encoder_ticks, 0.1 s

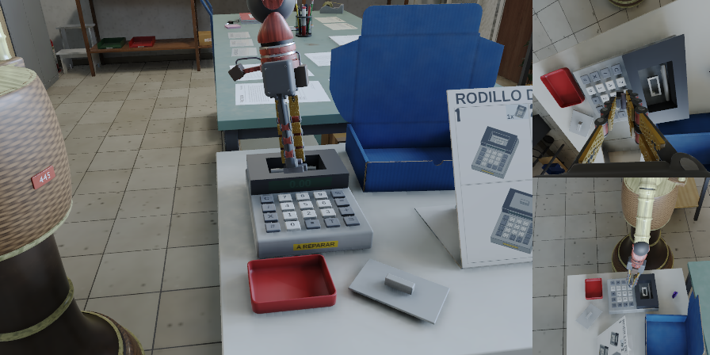R joints -11 28 41 67 -12 36 13, 711 98 135, 16 -9 -98, -11 99 -11, 20. Torso joints 315. Camera 880 -623 489, -26 84 -48, 96 28 -2
1923,2367,2520,2811,1911,2455,2200,20,315

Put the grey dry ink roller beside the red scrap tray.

1940,2332,2574,2809,1734,2416,2509,0,315
